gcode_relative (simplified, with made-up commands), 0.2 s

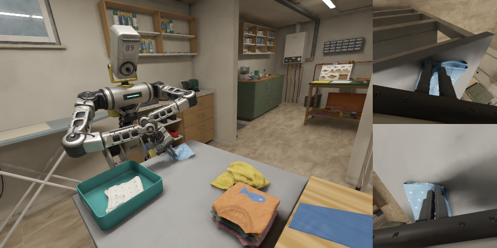R 419 12 30, 20 50 -85, -32 -79 -53, 4. L 317 60 26, 34 44 -83, 23 82 52, 16. Base. Camera 1044 -481 460, -69 66 -31, 71 70 -7

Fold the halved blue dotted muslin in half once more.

T1 G91 G1 X-0.3 Y-0.8 Z0.6 A0.0 B0.0 C0.0 S15.7
T2 G91 G1 X-0.9 Y-0.4 Z0.7
